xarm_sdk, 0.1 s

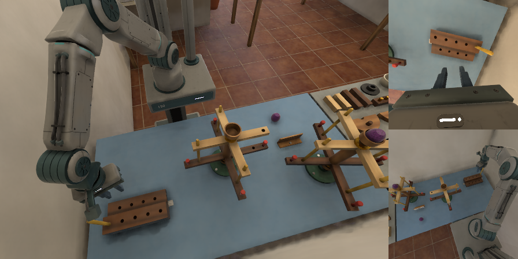R 579 -248 256, 0 0 -100, 29 -96 0, 30. Base. Camera 767 -11 799, -53 9 -84, 24 97 -5
arm.set_servo_cartesian([579.4, -248.4, 256.4, 179.8, 0.2, 16.8])
arm.set_gripper_position(229)
base.move(0.0, 0.0, 0.0)

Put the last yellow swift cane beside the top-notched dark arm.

arm.set_servo_cartesian([606.7, -298.1, 248.2, 179.3, 0.2, 7.8])
